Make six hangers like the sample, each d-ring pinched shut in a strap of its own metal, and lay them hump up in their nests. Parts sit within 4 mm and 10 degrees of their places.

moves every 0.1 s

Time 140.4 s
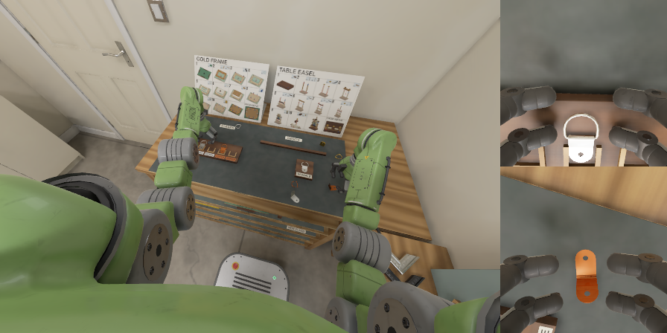C556 R597656331499600500506500400036t518474630i518526630m482526630r482474630e567610262 L443663399500600500597500475043t518530631i518471631m482470631r482530631e450596322

hold
R500500498500500500500
hold
hold
R500508500t500502500i500497500m500497500r500503500
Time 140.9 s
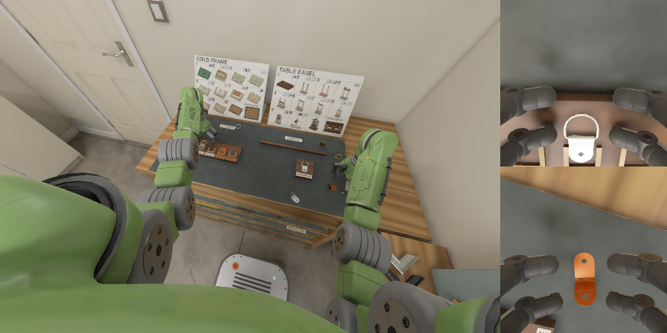C556 R597656331500600500507500400036t518474630i518526630m482526630r482474630e567610261 L443663399500600500597500475043t518530631i518471631m482470631r482530631e450596322

R500517499500499500500t500501500i500498499m500498499r500502499
R499523498t500503499i500494498m500494498r500506498
R500523498t500499500i500499500m500499500r500501500
R500519499t500502500i500497500m500497500r500503500
R500513499t500501501i500500501m500499501r500501501
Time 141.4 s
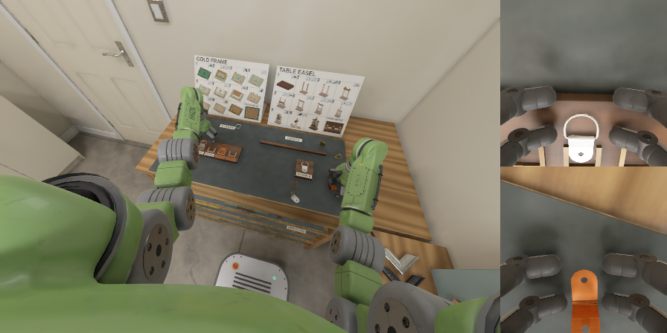C556 R597667331500600500508500400030t518476630i518522630m482522630r482478630e567615261 L443663399500600500597500475043t518530631i518471631m482470631r482530631e450596322

R500507499t500507501i500494501m500494501r500506501
Rt500511501i500496501m500496501r500504501
R500502498500499500500t500510500i500496500m500495500r500505500
Rt500502500i500495500m500495500r500505500
R500501498t500501500i500495500m500495500
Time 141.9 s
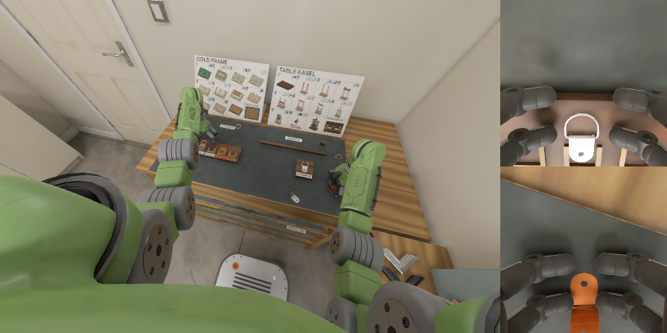C556 R597668331500600500509500400015t518485631i518516630m482517631r482483631e567616261 L443663399500600500597500475043t518530631i518471631m482470631r482530631e450596322

Rt500501500m500499500r500501500
Rt500500499i500498499m500496498r500504498
R500500498t500501498i500496497m500493496r500508496
R500499498t500503497i500494496m500490495r500510495
R500497499
R500497499
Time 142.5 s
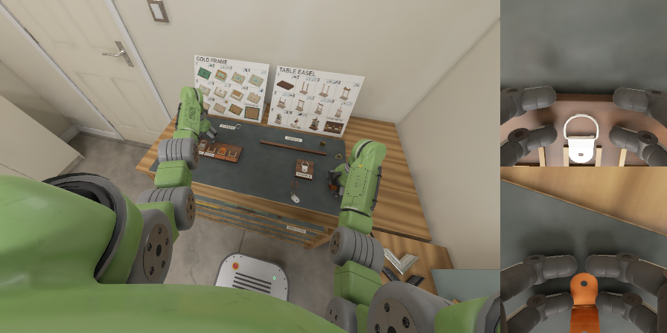C556 R597667331500600500509500400004t518488628i518509627m482517631r482483631e567615260 L443663399500600500597500475043t518530631i518471631m482470631r482530631e450596322

hold
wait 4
R501499499t500499500
hold
hold
hold
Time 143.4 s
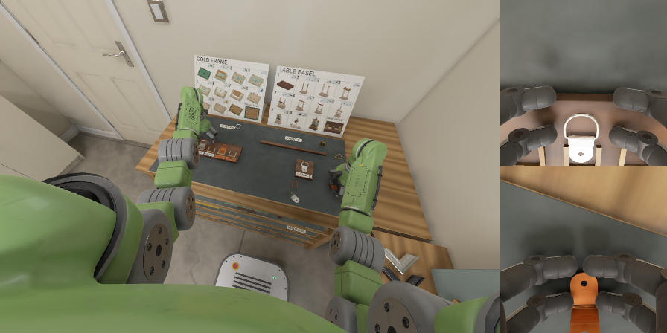C556 R597667331500600500509500400003t518488628i518508627m482517631r482483631e567615261 L443663399500600500597500475043t518530631i518471631m482470631r482530631e450596322

L502490498500499501500t500498500i500501500m500501500r500499500
L505482496500497501500t500496499i500504499m500504499r500496499
L516481489500494500500t500497500i500502500m500502500r500498500
L528487481500491500500i500502499m500502499r500498499
L541492475500488500500t500497499i500505498m500505498r500495498
